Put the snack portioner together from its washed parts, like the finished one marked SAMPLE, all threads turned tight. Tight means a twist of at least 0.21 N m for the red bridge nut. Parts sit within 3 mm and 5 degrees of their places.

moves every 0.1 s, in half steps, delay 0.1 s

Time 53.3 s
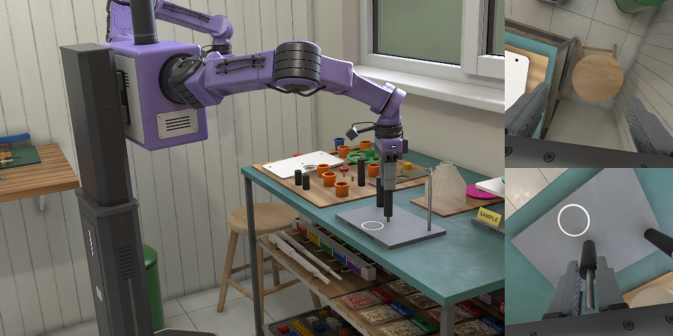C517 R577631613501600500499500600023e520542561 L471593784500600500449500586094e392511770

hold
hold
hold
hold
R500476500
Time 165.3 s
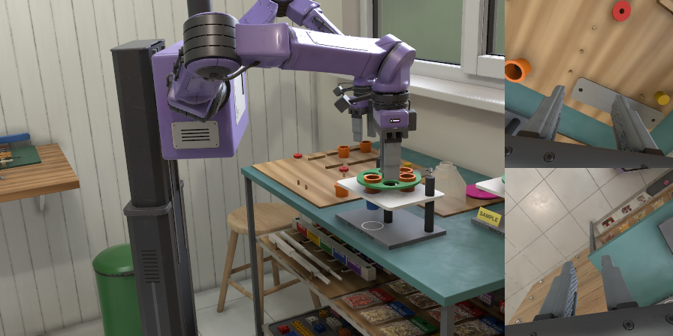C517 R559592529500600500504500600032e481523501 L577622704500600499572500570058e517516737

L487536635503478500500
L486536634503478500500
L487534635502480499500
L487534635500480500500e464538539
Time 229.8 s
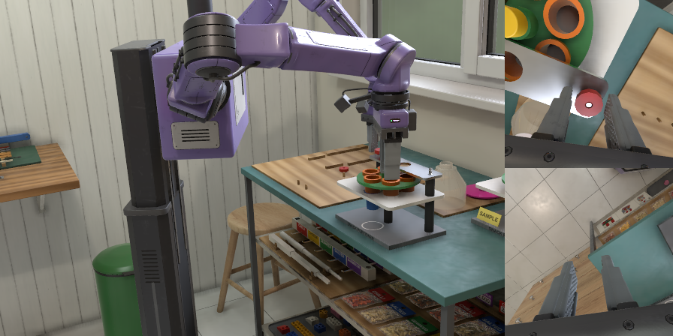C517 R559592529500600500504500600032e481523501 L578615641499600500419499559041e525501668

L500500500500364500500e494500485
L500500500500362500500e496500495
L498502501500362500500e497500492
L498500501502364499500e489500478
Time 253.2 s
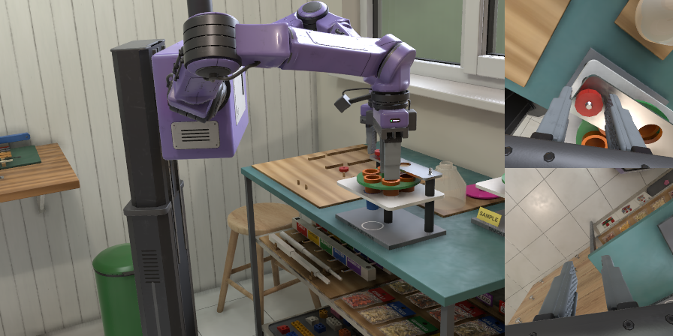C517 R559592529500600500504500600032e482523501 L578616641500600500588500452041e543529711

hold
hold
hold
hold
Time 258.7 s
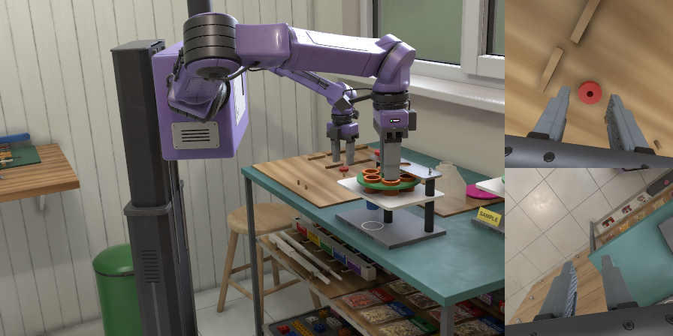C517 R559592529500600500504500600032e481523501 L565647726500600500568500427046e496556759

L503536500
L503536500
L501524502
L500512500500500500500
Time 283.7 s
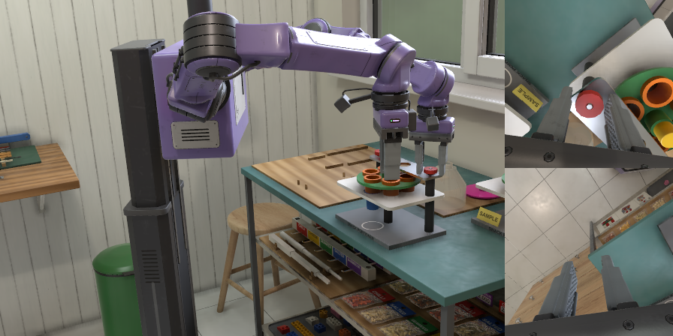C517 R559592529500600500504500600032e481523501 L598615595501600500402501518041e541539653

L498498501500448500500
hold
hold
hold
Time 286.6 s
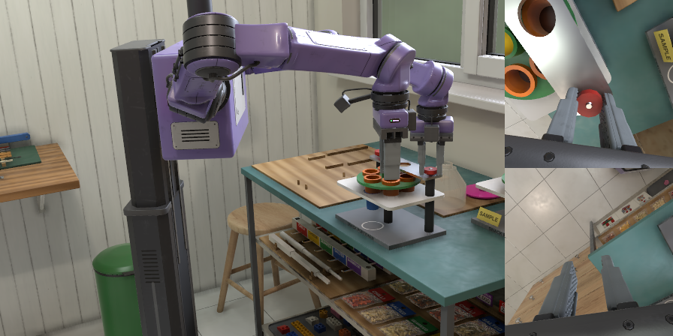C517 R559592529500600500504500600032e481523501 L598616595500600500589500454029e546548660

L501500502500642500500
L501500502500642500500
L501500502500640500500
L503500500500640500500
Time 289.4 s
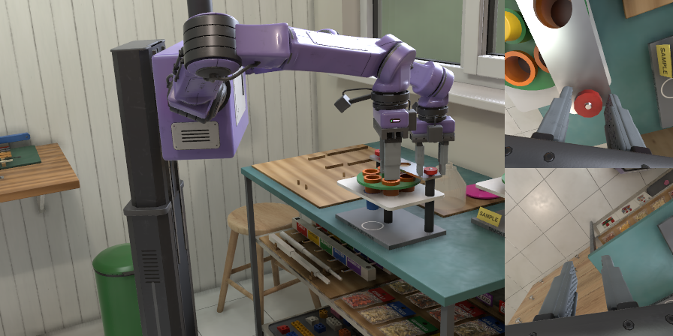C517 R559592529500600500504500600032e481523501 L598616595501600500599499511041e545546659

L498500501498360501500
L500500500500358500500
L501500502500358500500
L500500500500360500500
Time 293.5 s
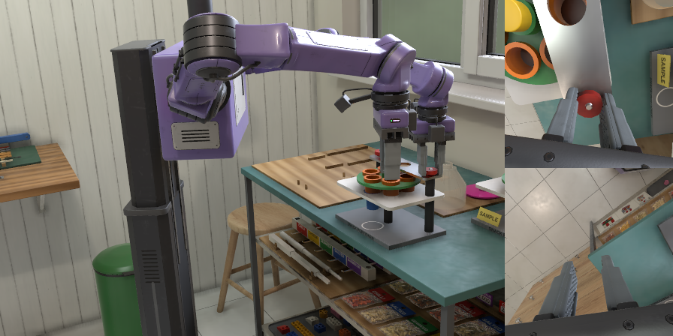C517 R560592529500600500504500600032e481523501 L598616595500600500599500483029e545547660

L500498500500642500500
L500498500500640500500
L500498500500640500500e504518502
L500498500500640500500
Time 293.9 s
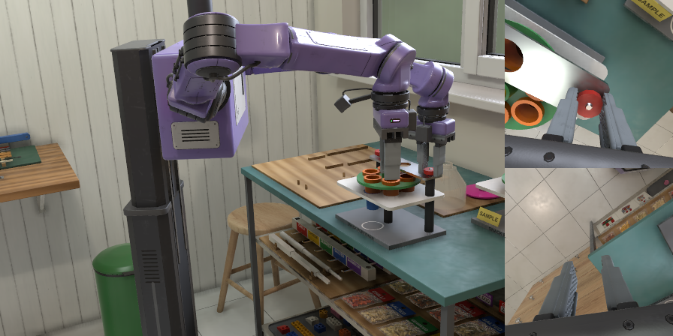C517 R559592529500600500504500600032e482523501 L598616595500600500546500411029e546550660

L500498500500642500500
L500498500500642500500
L500498500500642500500e502516503
L500498500500640500500
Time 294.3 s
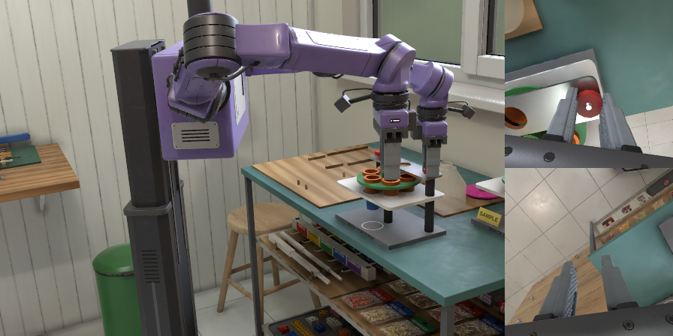C517 R559592529500600500504500600032e481523501 L598616595500600500475500403029e546552661

L501498502500640500500
L501498502500634500512
Re500498500 L501498502500596500500e501512502
L500500500500544500500
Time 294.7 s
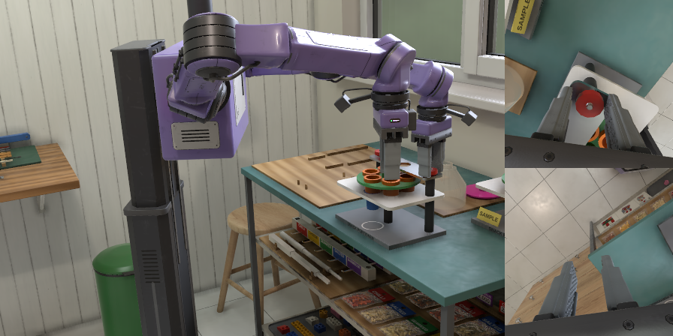C517 R559592529500600500504500600032e481523501 L598616596500600500416500446041e547554661

L500502500500476500500
L500502500500424500500
L499500498500390500500
L499498498500376500500e497490500
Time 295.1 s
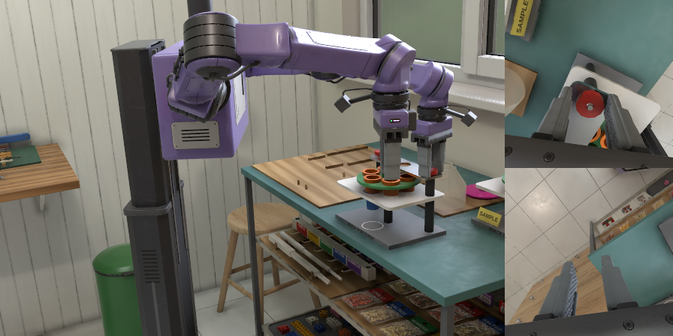C517 R559592529500600500504500600032e481523501 L598616595500600500434500425041e546554661

L500498500500372500500
L500500500500372500500
L498500501500372500500
L498500501500372500500
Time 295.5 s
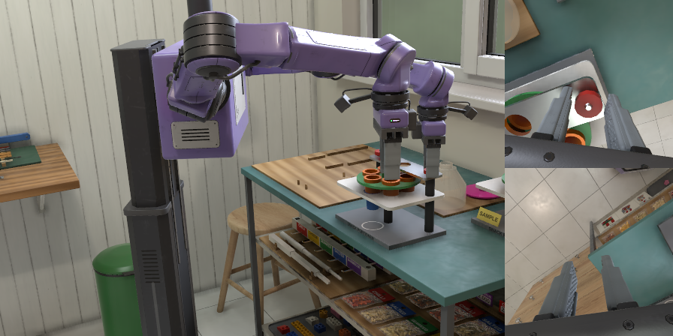C517 R559592529500600500504500600032e482523501 L598616595500600500503500400041e546551660

L500498500499372498500e500486500
L500500500500372500500
L500500500500372500500
L500500500500372500500
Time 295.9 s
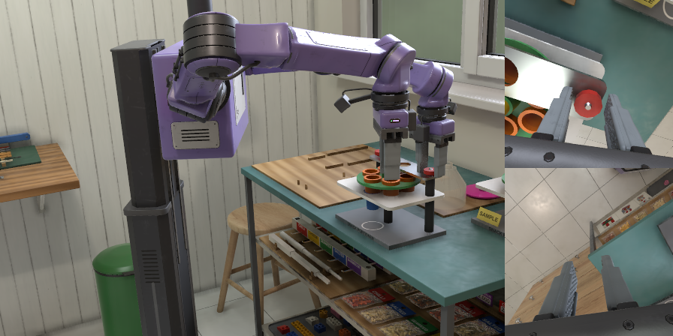C517 R559592529500600500504500600032e481523501 L598616595500600500570500429041e546549660

L500500503500372500500e499490498
L501498502500380500500
L498498501500414500500
L500500500500454500500
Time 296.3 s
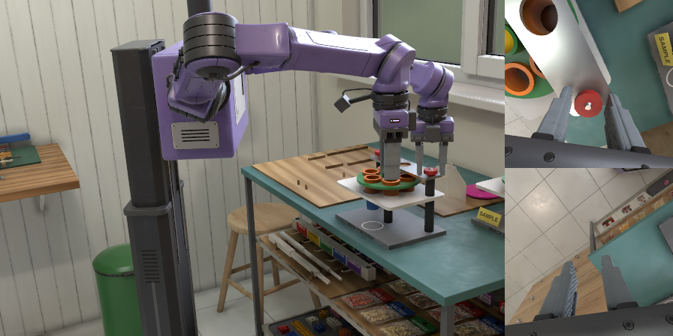C517 R559592529500600500504500600032e481523501 L598616596500600500600500493041e545547659

hold
L500500500
hold
hold
L500498500500500500460
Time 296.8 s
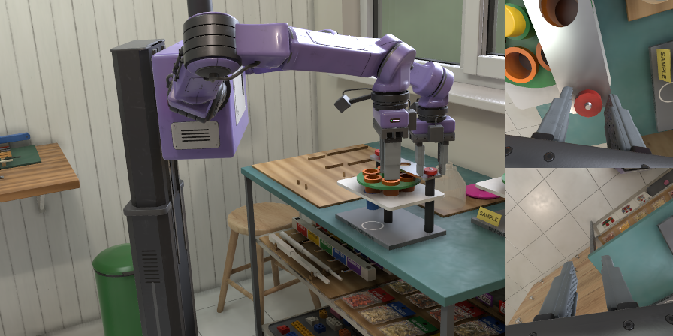C517 R559592529500600500504500600032e481523501 L598616595500600500600500496041e545547659

hold
hold
hold
L501500502500522500500
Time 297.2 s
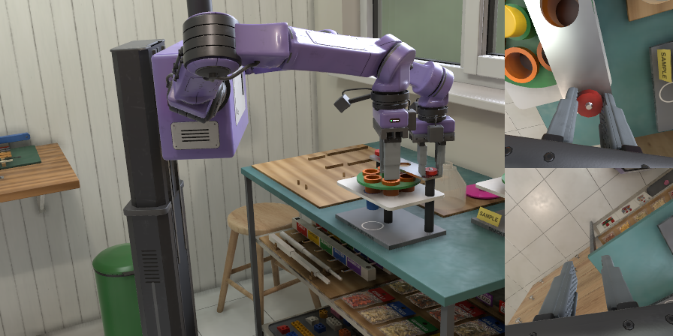C517 R559592529500600500504500600032e481523501 L598616595500600500600500497029e545547659

L501500502500562500500
L501500502500598500500
L501500502500618500500
L501500502500626500500e505516506
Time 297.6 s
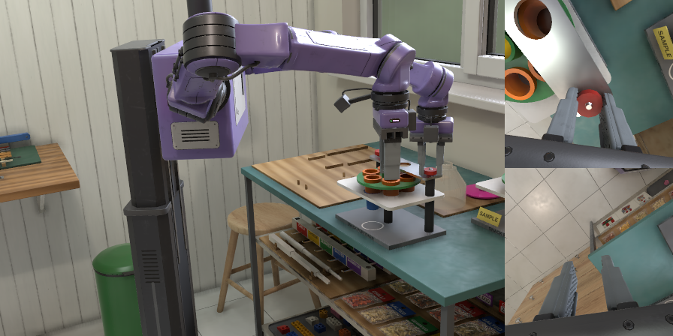C517 R559592529500600500504500600032e481523501 L598616595500600500583500445029e546548660

L501500502500628500500
L501500502500628500500
L501500502500628500500
L501498502500628500500e504516505
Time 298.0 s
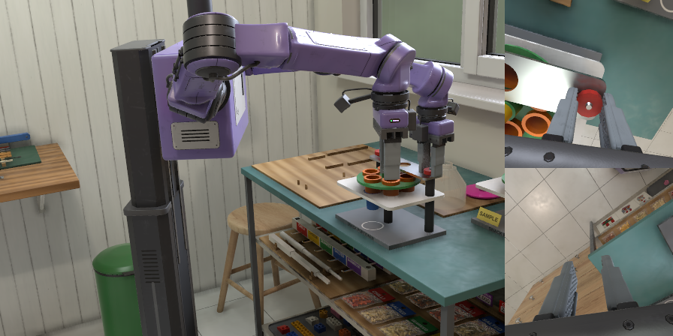C517 R559592529500600500504500600032e481523501 L598616595500600500533500406029e546550661

L500498500500630500500
L500500500500488500500
hold
hold
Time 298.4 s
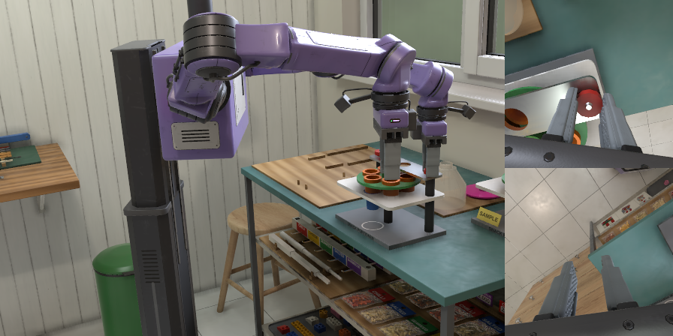C517 R559592529500600500504500600032e481523501 L598616595500600500510500400029e546551661

hold
hold
L500500500500496500512
hold
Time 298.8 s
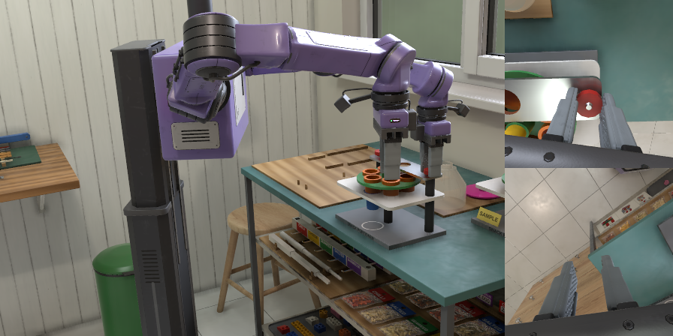C517 R559592529500600500504500600032e481523501 L598616595500600500520500402040e546551661

hold
hold
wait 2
L503474508
L508454519500500500511
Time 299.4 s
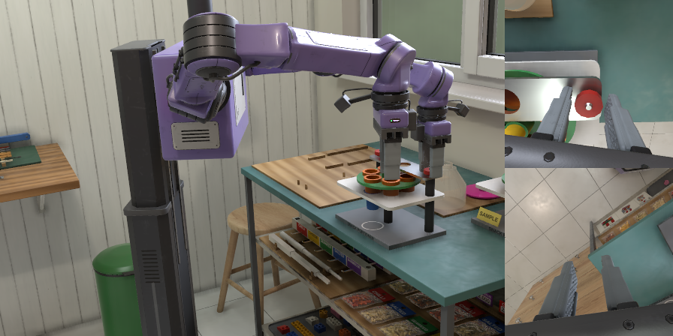C517 R559592529500600500504500600032e481523501 L598615596500600500521500402041e546550661

L526456553500496500500
L542480588500490500500
L556504615500486500500
L561520626498486501500e522508585
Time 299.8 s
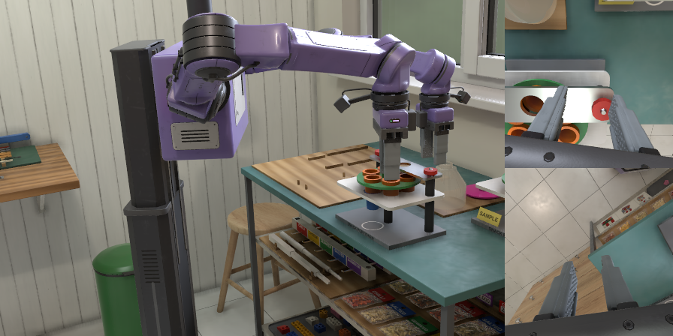C517 R559592529500600500504500600032e481523501 L604610607501600500525500403052e549546670

L564526629501486502500e517518574
L563530627501488502500
L561534626500488500500
L560538620500488500500
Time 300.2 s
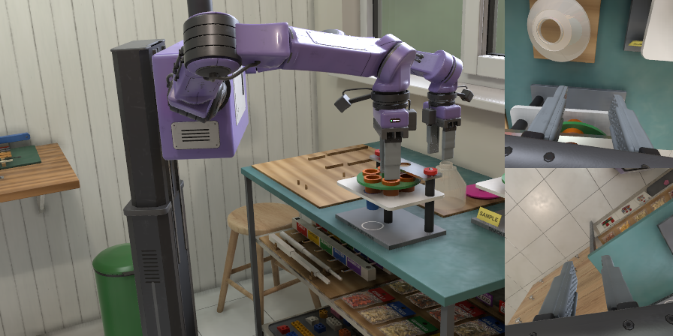C517 R559592529500600500504500600032e481523501 L615615629500600500532500405052e551549683

L551538601500490500500
L539534578500492500500
L523522545
hold
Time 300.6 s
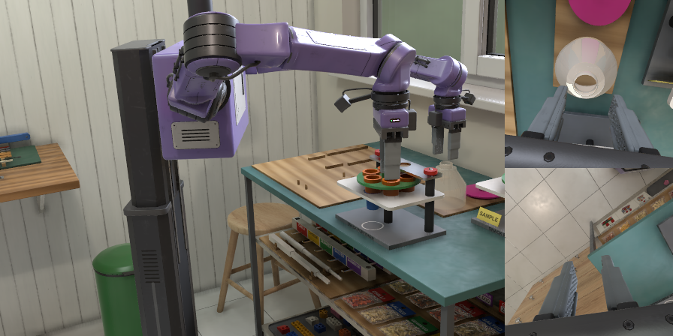C517 R560592529500600500504500600032e481523501 L622621644500600499537500407052e552553687

L502502506
hold
hold
hold
L500514500
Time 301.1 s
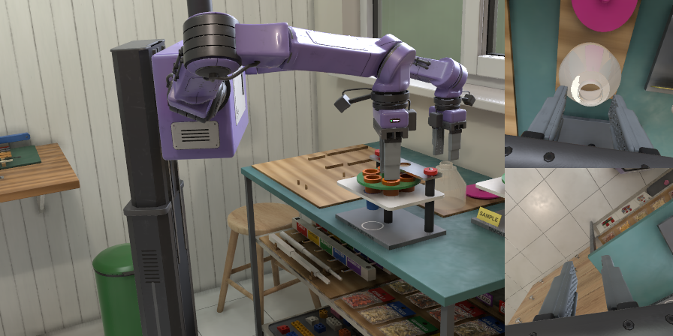C517 R559592529500600500504500600032e481523501 L622621644500600500537500407052e552553688

L500526497
L500536497
L500536497
L500526500502500499500
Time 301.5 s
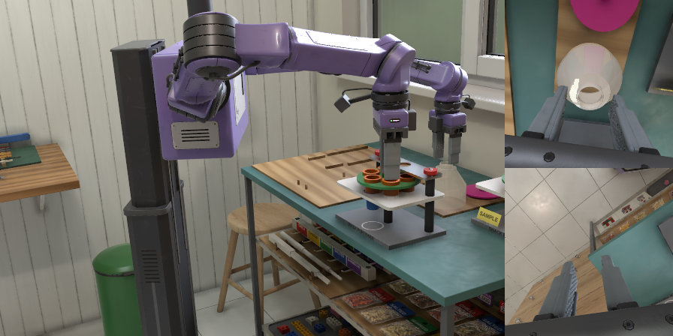C517 R559592529500600500504500600032e481523501 L622626644500600500537500407052e552555686

hold
L500504500
L500500500500500500460
L500500500500500500460
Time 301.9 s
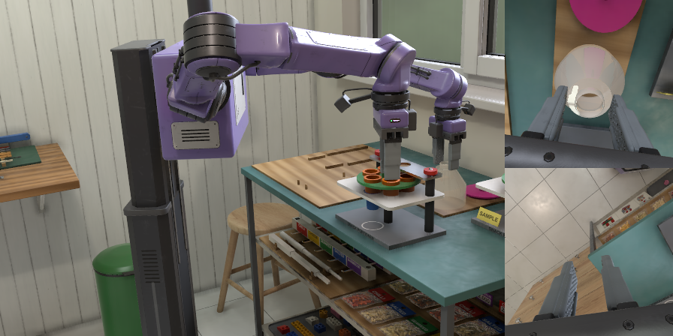C517 R559592529500600500504500600032e481523501 L622628644500600500537500407052e551556686

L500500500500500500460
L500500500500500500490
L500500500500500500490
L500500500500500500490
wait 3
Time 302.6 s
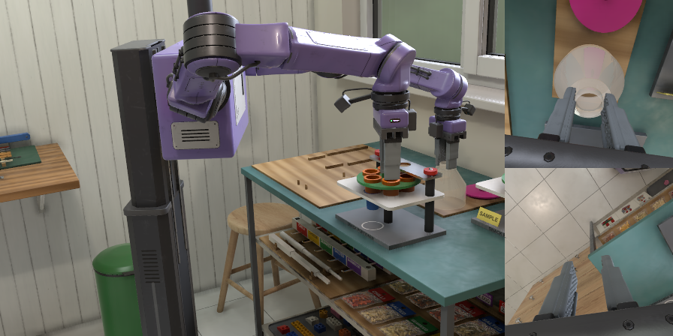C517 R559592529500600500504500600032e481523501 L622628644500600501537501407033e551556685

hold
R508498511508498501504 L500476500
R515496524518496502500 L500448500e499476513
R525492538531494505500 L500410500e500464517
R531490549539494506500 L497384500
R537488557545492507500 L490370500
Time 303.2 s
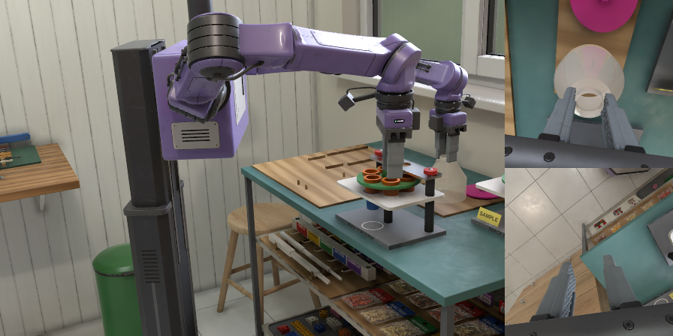C517 R563591534497599514501486599036e485523502 L622616644500600500537500407033e551551688

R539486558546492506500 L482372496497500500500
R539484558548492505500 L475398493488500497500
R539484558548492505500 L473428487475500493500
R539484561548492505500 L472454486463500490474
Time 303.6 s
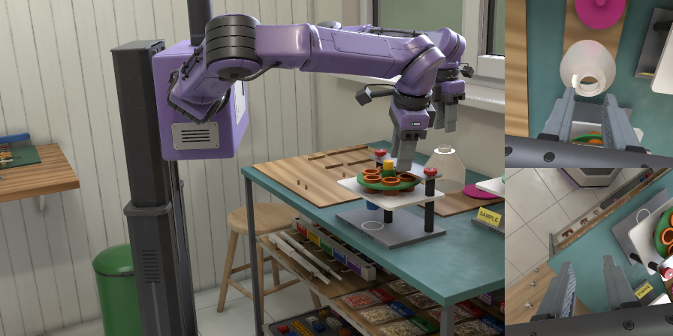C517 R569589544492591540498460592036e493525504 L619598642503600495537494407023e550541695

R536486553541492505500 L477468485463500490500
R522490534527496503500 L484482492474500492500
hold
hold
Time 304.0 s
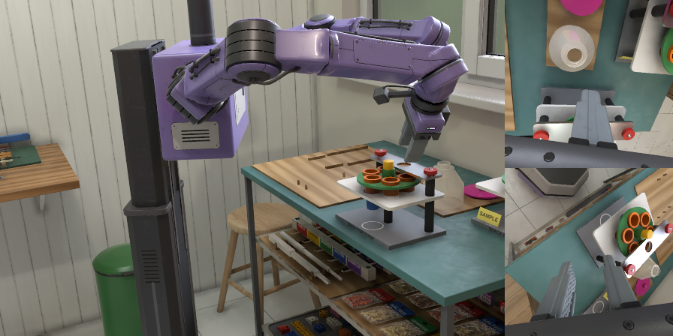C517 R574587551488583555496444583036e499527506 L616594641508597479536478410000e547539707

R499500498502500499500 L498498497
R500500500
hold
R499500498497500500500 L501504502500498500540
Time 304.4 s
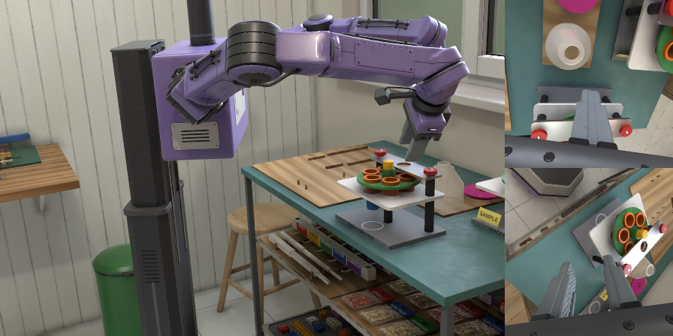C517 R574587551489582556496443582036e499527506 L616594641508597478536477410000e547539707

R493500490492500499500 L504522505504492502540
R486500481485502496500 L507544507509484506540
R478502466475502496500 L514572512516474508524
R472504458466502495500 L521592515520468510500
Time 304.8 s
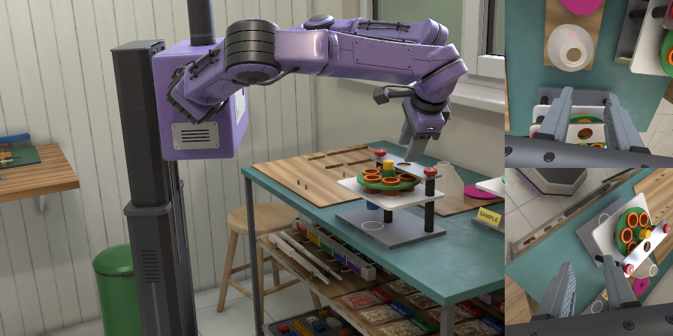C517 R573587549490585552496448585036e496526505 L617598641507598482542480411051e548541704

R468508452461500494500 L522604516522464514500
R466508450458500493500 L520604518522464514500
R465512449457502492500 L516588515520468510500
R464514447457502492500 L513566511515476507500
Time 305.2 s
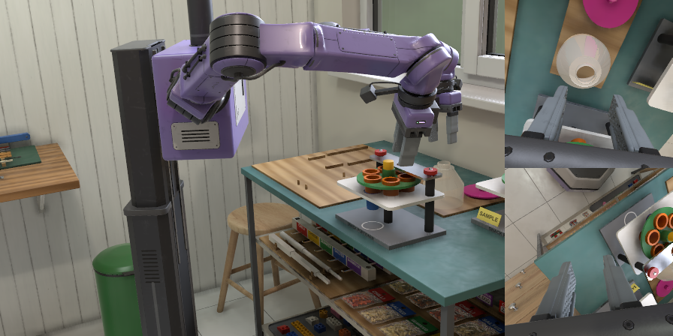C517 R567589539494596529495471596036e489523504 L621617644501600496562496422052e551547692

R464516447460502492500e459498488 L507536507
R465516449461500494500e465502489 L502516503e502518489
R472514458466500495500 L501504502502498499500
R481512470475500496500
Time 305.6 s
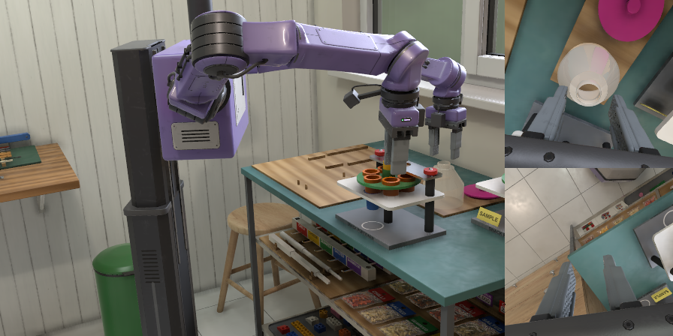C517 R561591532499600509495491599036e483523502 L622621645500600500566500425052e551551689

R488508484
R494504492 L500500500
hold
hold
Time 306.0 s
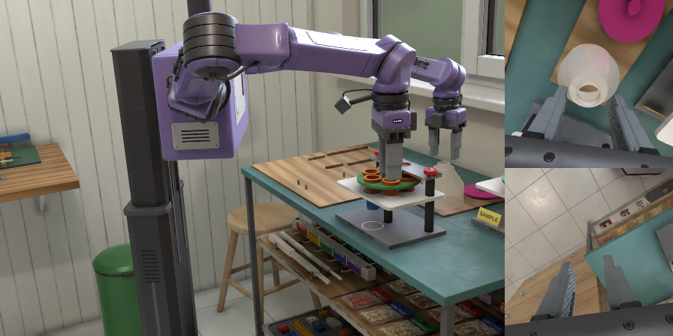C517 R559593529500600500495500600036e481523501 L622621645500600500567500425052e551551689

hold
L500514500
L499526498
L499538498
L499536498
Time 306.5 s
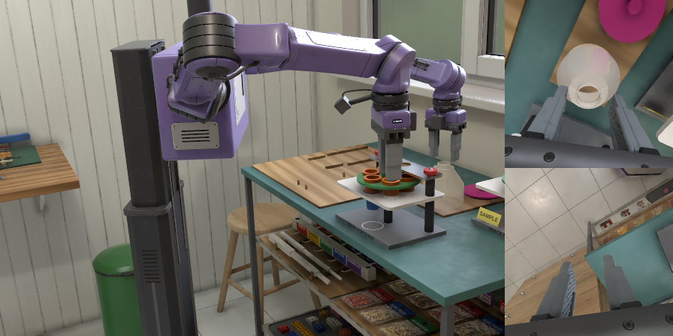C517 R559593529500600500495500600036e481523501 L622625645500600500567500425052e552553688

L497526500498500501500
hold
hold
L500500500500500500460
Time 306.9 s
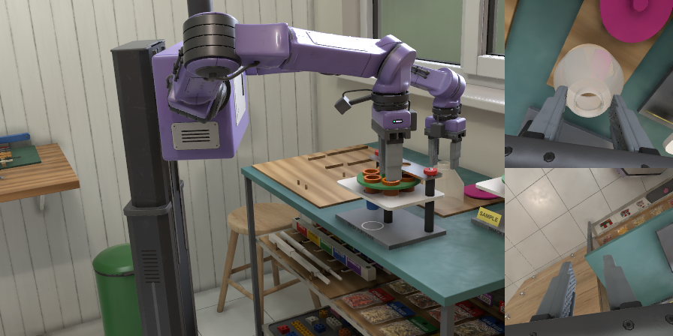C517 R559593529500600500495500600036e481523501 L621628645500600500567500425052e552554688

L500500500500500500460
L500500500500500500460
L500500500500500500490
L500500500500500500490
L500500500500500500490
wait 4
R507498510508500501500 L500476500
